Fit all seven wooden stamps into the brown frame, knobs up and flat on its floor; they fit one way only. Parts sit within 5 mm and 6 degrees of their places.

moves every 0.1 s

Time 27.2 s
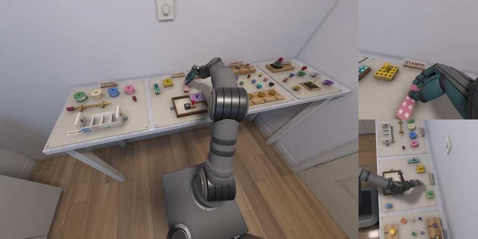C552 R513607407442581500500500600014t513525605i518552606m504552605e531555305

R500505500t500506500m500495500
Rt500504498i499496498m500500499
Rt500508497i499493498m500499499
Rt501511496i499491497m500498498
hold
Rm500497499
R501499500
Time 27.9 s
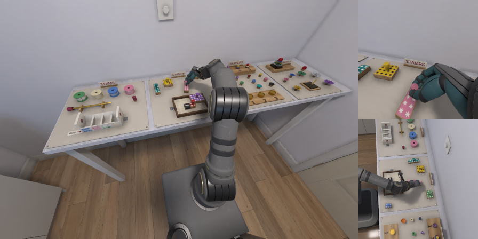C552 R513608407441581500500500600012t513527604i518551606m504551604e531555305

R501492496500503500500t500511497
R501484491500507500500
R500479482500513500500t500507498i500494498m500499500
R500479473500518499500t501507498
R500481467500522499500
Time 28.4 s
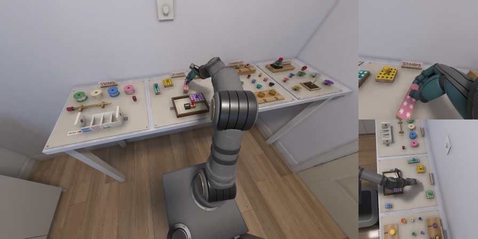C552 R513601400443581509516500599012t512526604i518551606m504552605e530550296

R500483464500523499500t501508498m500498499
R500485463499523500500t501509497i499493498
R499486463499522500500t502510497i499492498m500497499
R499486464499522500500t502511497i499492497
R499487464500522500500
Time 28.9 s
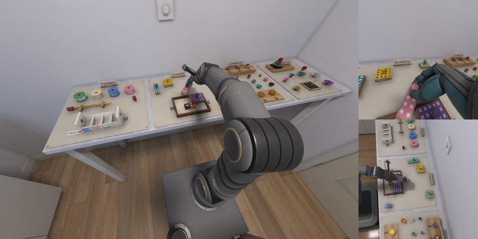C552 R513595385449582527548501588012t512527604i518551606m503551605e532545273

R500487464500523500500
R500488463500523500500
R500489464500524499500
R501490464499524499500
R501492463499524499500
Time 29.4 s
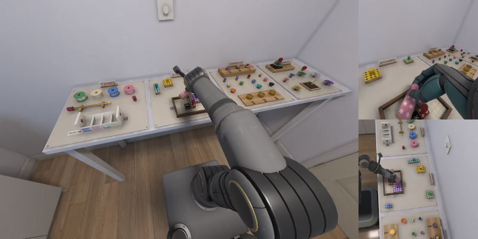C552 R513590369462582544575500566012t512527604i518551605m503551605e531546255

R500494463499523500500
R499499463499523500500
R499505465499523500500
R499515473499522500500
R499523482499520500500
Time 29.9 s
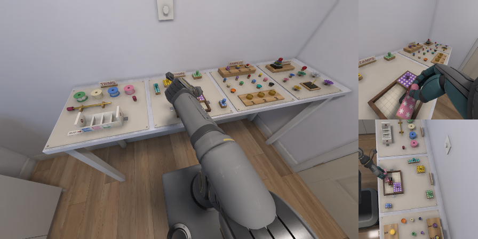C552 R513592354479582554593500537012t512527604i518551605m503551605e526550244

R499526491499516500500
R499524496499511500500t501509497i500493498m500498499
R500516499499506500500t501507498i500494498m500499499
hold
hold
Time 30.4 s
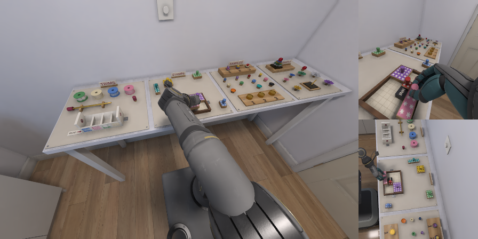C552 R513599352486582555597500524012t512526604i518551605m503551605e523550246

hold
R500500501
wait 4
R500501501500502501500
R500502502499505502500
R500503503499506502500
R500502503
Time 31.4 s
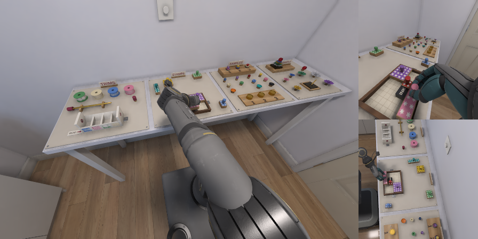C552 R512600353487582555598502520012t512526604i518551605m503551605e522549248

R500502503
R500504502
R500506503
R500506503
R499506503
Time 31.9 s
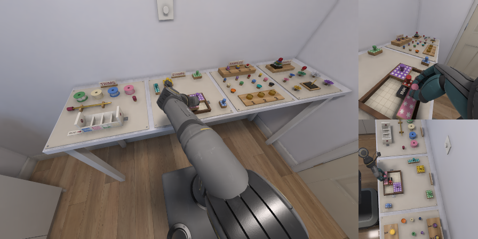C552 R512602354488582555598502519012t512526604i518551605m503551605e522548250

R499506502
R499507501
R499507500
R499506499
R499506499t502508498
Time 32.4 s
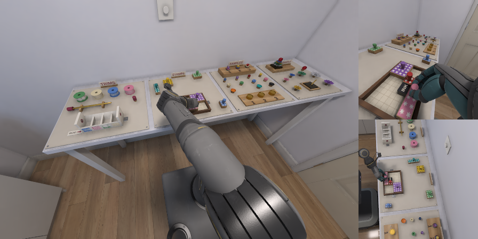C552 R512605354488582555598502519012t512526604i518551605m503551605e522548251

R500505500
R500504500
hold
hold
hold
R501501501t501503499i499497499m500499500
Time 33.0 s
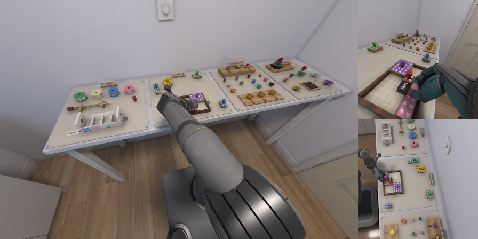C552 R511606353488582555598502519012t513527604i518551605m503552605e521548251

Rt500499500i500499500m500501500
Ri500501500
Rt500498500i500502500m500502500
Rt500498500i500502500m500503500
R500498501t500497500i500503500m500504500
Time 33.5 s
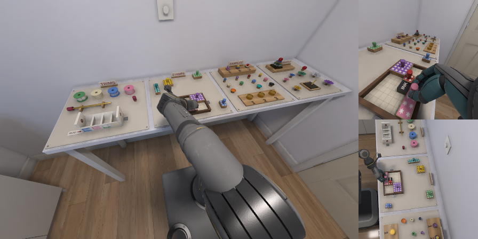C552 R512607354488582555598502519017t513524604i518553606m503554605e521548251

R500493501499501500500t500494500i500507500m500506500
R501487501499502500500t500495500
R508479502500505500500
R518473503500509500500m500502501
R533477506500513499500
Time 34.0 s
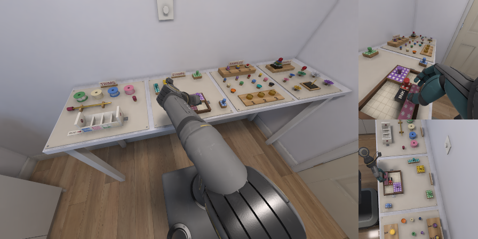C552 R515599354492583556599502512028t513519604i518560606m503560605e522548251

R545485508499515499500i499500500
R552495509500516499500
R555500509500516499500
R555503509500516499500
R555505510500515499500
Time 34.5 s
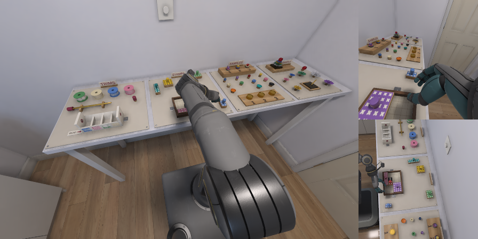C552 R538597357506583555599501488029t513518604i517560606m503560606e521547255

R553506509500515499500
R550506509500514499500
R541505507500511499500
R532504505500507500500
R519502503
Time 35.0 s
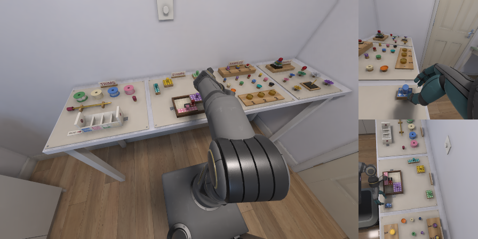C552 R557599360516583553596500471029t513518604i517560606m503560606e523545264

hold
hold
hold
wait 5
R502506507
R504511513
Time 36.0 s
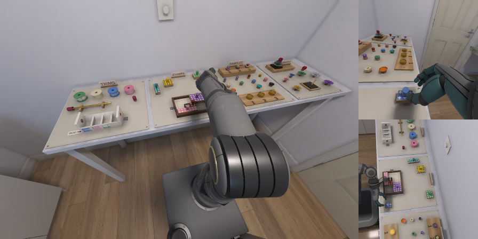C552 R559600361516583553596500471029t513518604i517560606m503560606e524545265

R505517516
R504517514t500503500i500496500m500496500
R502515509t500508500i500491500m500491500
R501512505t500508500m500493500
R501508502t500505499i500496499m500498499
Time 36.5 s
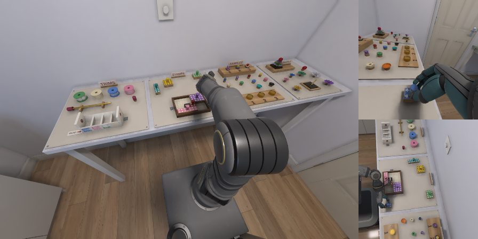C552 R560607366516583553596500471017t513524604i517553606m503554606e527545272

Rt500501500i500497500m500497500
R500502501m500499500
Rt500504499i500495499m500497499
hold
Rt500506499
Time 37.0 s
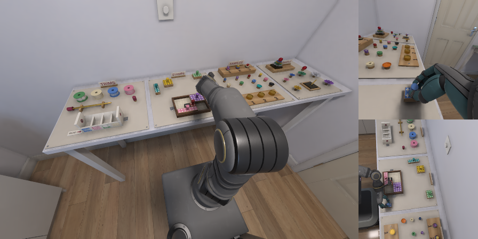C552 R560608366516583553596500471013t513525604i518551605m503551605e527545272

Ri500496499m500499500
R500499500t501506499i500495499m500498500
R497493500499497500500t501507498i500494498
R494486501499493500500
R488482502500486500500t501508498i499493498m500497499
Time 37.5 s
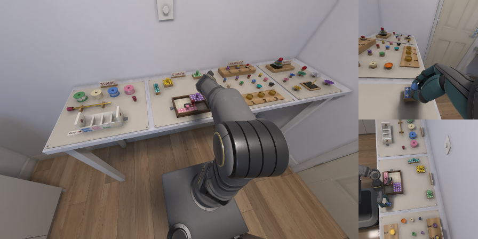C552 R559606366514584553597500474012t513526604i518551605m503550605e527545271

R484481502500481500500i499494498
R481483502500478500500
R480484502499477500500
R478485503499477500500
R478486502499477500500
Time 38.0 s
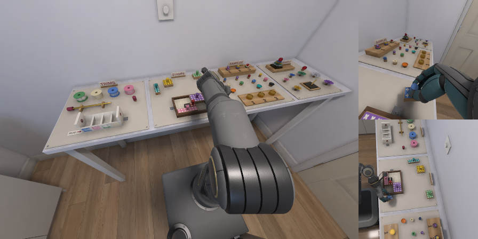C552 R550598367497584554600500505012t513526604i518551605m503550605e523546261

R478487503500477500500
R477488503500477500500
R477489503499477500500
R476491503499477500500
R476492504499477500500
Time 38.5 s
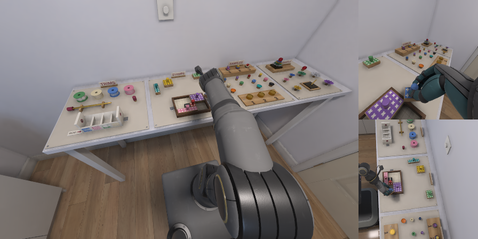C552 R538593368477584548591500542012t513526604i518551605m503550605e525547254

R476492504500477500500
R475493504499477500500
R475494504499476500500
R475496504499476500500
R475498504499477500500
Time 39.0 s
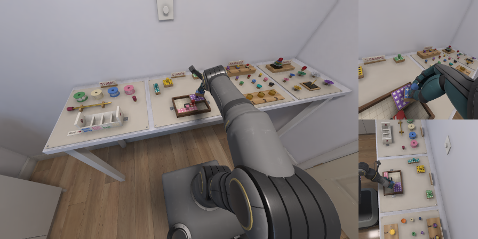C552 R527591369462585537570501571012t513526604i518551605m503550605e530547253

R474500504500477500500
R474502504500477500500
R475506504499477501500
R477510504499477500500
R481515504499478500500
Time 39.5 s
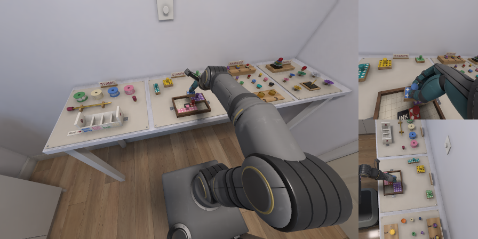C552 R515593370452585521542501591012t513526604i518551605m503550605e536546257

R485517504500479500500
R490519503500484500500
R495518502500489500500
R498513500
hold
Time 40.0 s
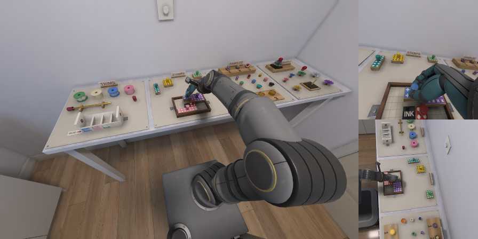C552 R512600370449585511524502597012t513526604i518551605m503550605e539546263

R500501500500499500500
R500500501
hold
hold
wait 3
R501500501499500500500
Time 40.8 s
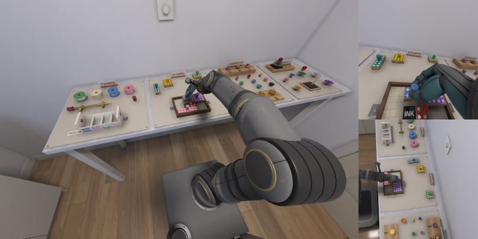C552 R512600371449585511523502597012t513526604i518551605m503550605e539545263

R501501501497501501500
R501503501
R501505500
R501506500499500500500
R501507500
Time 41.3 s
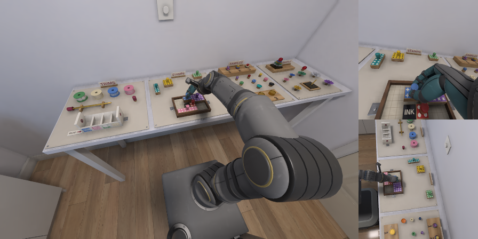C552 R512602370448585509524505597012t513526604i518551605m503550605e538545264

R501507500
R501507499
R501506499
R502506499
R502506499
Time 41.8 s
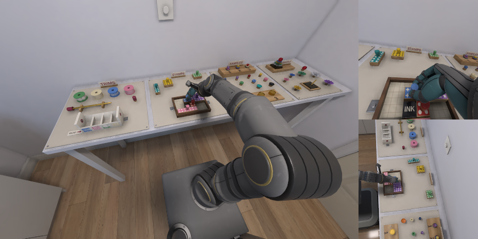C552 R512605370448585508524505597012t513526604i518551605m503550605e539545264

R501506499
R500505500
R500503500
hold
hold
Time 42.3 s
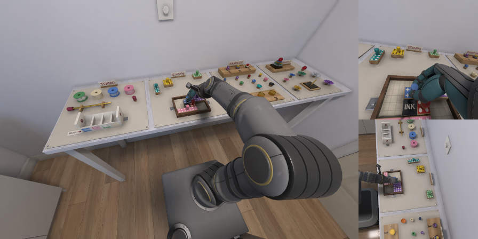C552 R513606370448585508524505597012t513526604i518551605m503550605e539545264

hold
R500501501t501504499i500497499m500499499
Rt500499500i500499500m500499500
R500502501i500501500m500501500
Rt500498500i500502500m500502500
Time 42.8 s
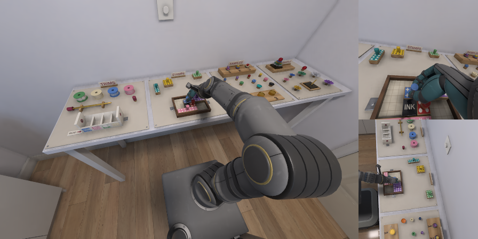C552 R512607370448585508524505597014t513524605i518552606m503550605e539545265

Rt500498500i500503500m500503500
R501500500t500497500i500503500m500504500
R501499500t500494500i500507500m500508500
R501497500t500496500
R500492501500501501500
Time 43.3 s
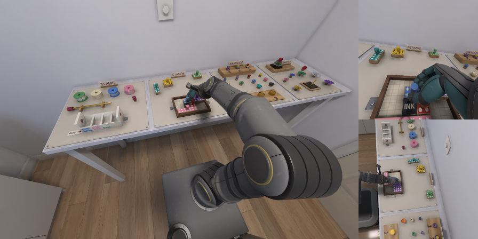C552 R513606370448585508524505597027t513519605i518559606m503558605e539545265

R500485502500502501500m501503501
R503474508501506501500
R507467517501511501500
R513471533502515501500
R518481547502517501500
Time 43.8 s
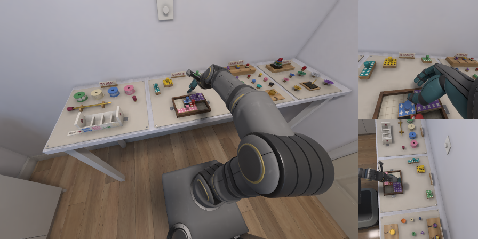C552 R516595377449584517537504593029t512519605i518560606m504560606e537545265

R521493557503518501500
R522500560503519501500
R523504561503519501500
R524506561503519502500
R523508561503519502500
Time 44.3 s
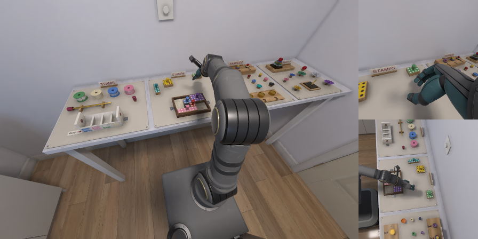C552 R526595403454582533561502579029t512519605i518560606m504560606e529547286

R523509560504519501500
R521509558504518501500
R520509554503517501500
R517508545502513501500
R513507535502509500500
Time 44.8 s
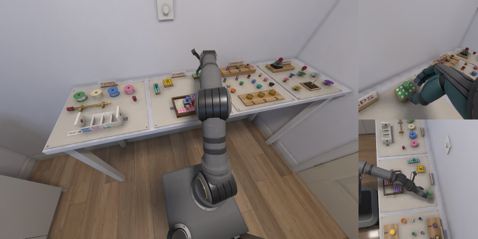C552 R535599426462581546578501563029t512519605i518560606m504560606e523557308

R508504520502505500500
hold
R501500502
hold
hold
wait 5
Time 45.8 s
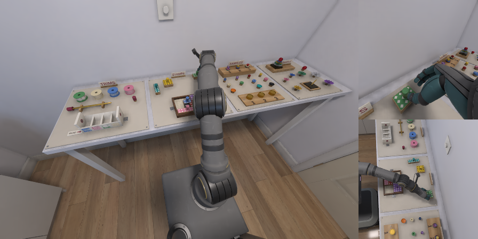C552 R536600430464580548580500560029t512519605i518560606m504560606e522561312

R496504505
R492510510
R490516513
R491517511t500503500i500496500m500496500
R495515507t500509500i500491500m500491500
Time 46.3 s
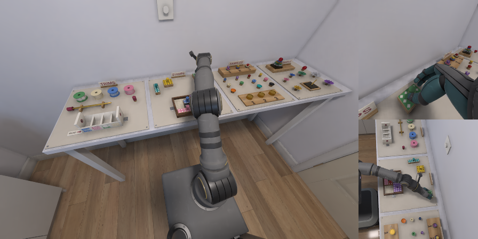C552 R533605434464580548580500560026t513520605i518558606m504559606e521564316

R497511504t500506500i500494500m500495500
R500507501t501506499i500496499m500498499
R500504500t501510497i500494498m500497498
Rt501511497i500493498m500496499
Rm500496499
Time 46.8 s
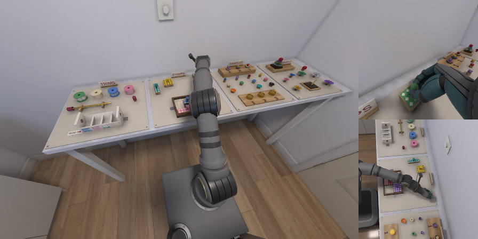C552 R532607435464580548580500560012t513527604i518552605m504552605e520566317

Ri499493498
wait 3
R497495493500497500500
R494490484500492500500
R490486474500486500500
R488484468499481500500
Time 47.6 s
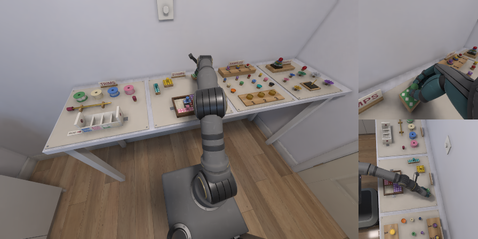C552 R530605429459580544573500568012t513528604i518552605m504552605e522561312

R486484465499478500500
R485484464500476500500
R484485464500476500500
R484486464500475500500
R484487464500475500500
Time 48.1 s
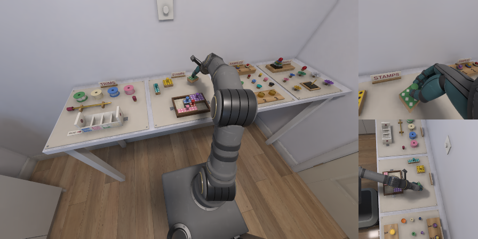C552 R523598412447580527545500589012t513527604i518552605m504552605e532551299

R485487464500475500500
R484488464500476500500
R484489464499476500500
R484490463499476500500
R484491463499476500500
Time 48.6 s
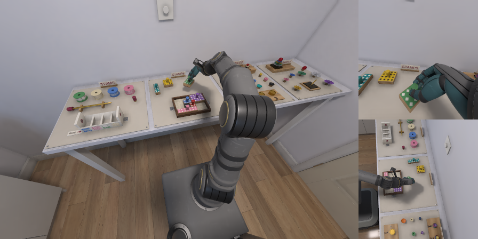C552 R515594396441581507510499599012t513527604i518552605m504552605e534548290

R484492463500476500500
R484494463500476500500
R484496463499475500500
R483497463499475500500
R483500463499476501500
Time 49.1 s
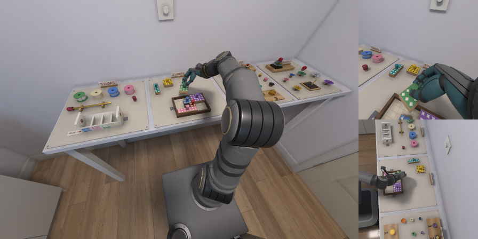C552 R508592379443581485474499597012t513527604i518552605m504552605e534546284

R483504464499476501500
R485509467499477500500
R487515472499479500500
R490519480500484500500
R494520488500489500500
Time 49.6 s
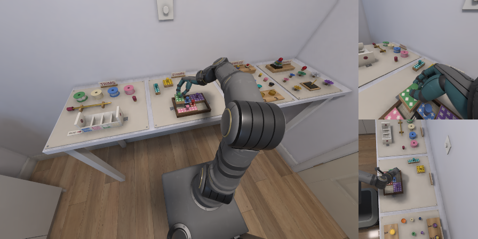C552 R502596366450581469447499585012t513527604i518552605m504552605e533546283

R497515495499494500500
R499507498499497500500
R500502500
hold
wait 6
R501501500t500508498m500497499
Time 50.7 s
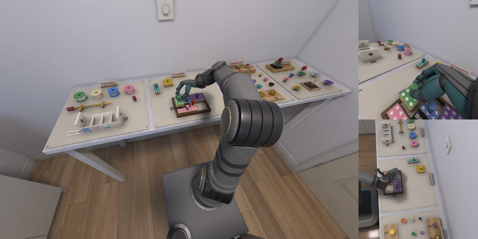C552 R501600364451581466443500582012t513527604i518552605m504552605e533546284

R502502500499499500500
R503504501
R503505501
R503506501500500500500
R503506500
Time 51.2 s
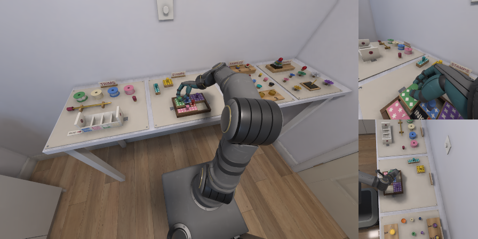C552 R502602364452580465442501582012t512527604i518552605m504552604e534547286

R503507500
R502507499
R501507498
R501506498
R501506499
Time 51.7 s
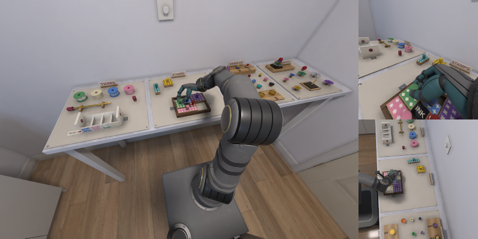C552 R503605364452580465442500582012t512527604i518552605m504551604e534547286

R500505499
R500504500
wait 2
Ri500494498
R500501500t500504499i500497499m500499499
Rt500499500i500501500m500501500
hold
Rt500498500i500502500m500502500
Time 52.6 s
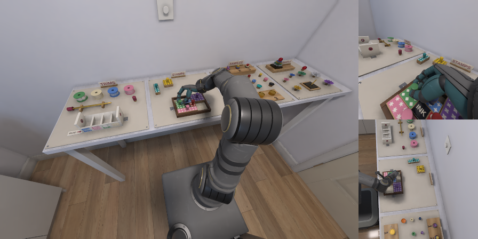C552 R503606364452580465442501582014t512526604i518554605m504552604e534547286

Rt500498500i500502500m500502500
R501498501t500496500i500503500m500504500
R501493501t500494500i500505500m500506501
R500486502
R494478508500502500500t500496500
R487473516500503500500m500502500
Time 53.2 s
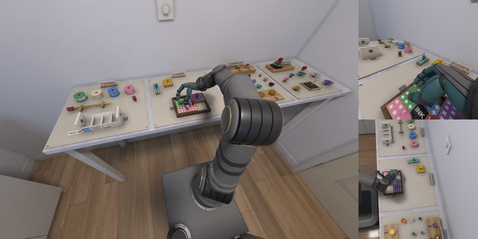C552 R502602364452580466443501582027t512520604i518559605m504559605e534547285

R478477528500504500500i500501500
R470486538500505500500
R466496545500506500500
R464501547501506500500
R464504548501506500500
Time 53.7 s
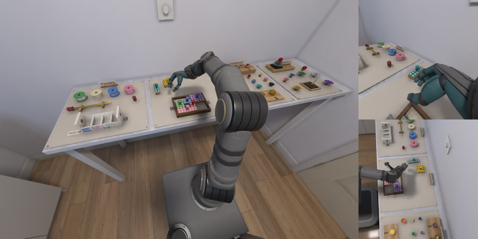C552 R490597380450581469448501586029t512519604i518560605m504560605e533550296

R464505547501506500500
R465506546501505501500
R467506542501505501500
R473506535
R479505527501503500500
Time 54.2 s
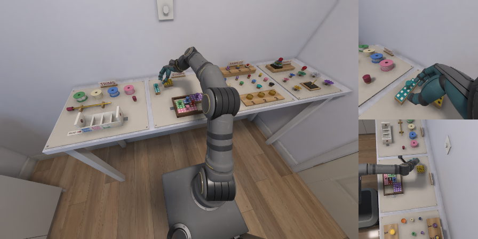C552 R476599399448581473454501589029t512519604i518560605m504560605e529561313

R488503516
hold
hold
hold
hold
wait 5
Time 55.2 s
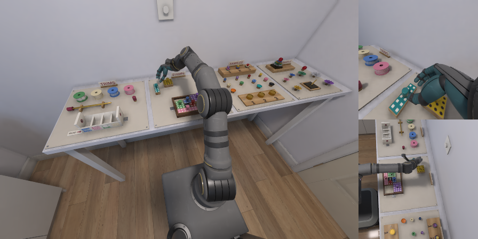C552 R473600403447581474456500590029t512519604i518560605m504560605e527564316

R495505497
R490510494
R487515492
R488517493t500503500i500498500m500498500
R492515496t500508500i500492500m500492500
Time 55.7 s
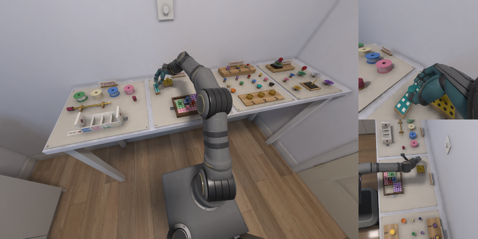C552 R468605401447581474456500590027t512520604i518559605m504559605e526563315

R496511498t500512500i500488500m500488500
R499507499t501504500i500498500m500499500
R500504500i500498500m500499500
Rt501500500i500498500m500499500
Rt500505499i500494499
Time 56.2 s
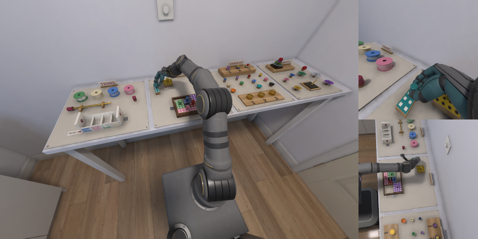C552 R468608401447581474456500590015t513525605i518553606m504552605e526563315

Rt500510498i499492498m500495499
Rt501512496i499491497m500496498
Ri499492497
R501499500500501500500t501512497i500491497m500497499
R502493499500504500500t501511497
R504486497500508500500
